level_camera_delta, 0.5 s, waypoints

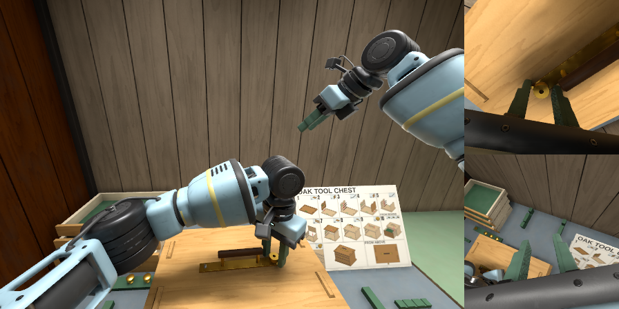R 206 86 495, -43 72 54, 78 0 62, 34. L 100 368 333, 0 100 -1, -70 1 72, 32. Base. Head 10 19. Camera 619, 0 32 95, 100 0 0

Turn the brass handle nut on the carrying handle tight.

R500500500 L500489500500459500501 B500500500
